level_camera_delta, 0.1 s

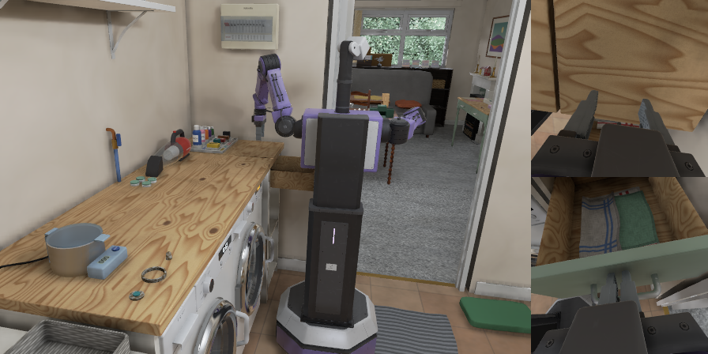R 339 667 2119, -75 65 16, 21 0 98, 9. L -23 514 2152, 0 100 1, 21 -1 98, 62. Base. Camera 1509, 0 33 94, 100 -1 0

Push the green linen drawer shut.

R471499505500500500501 L499501500500500500500
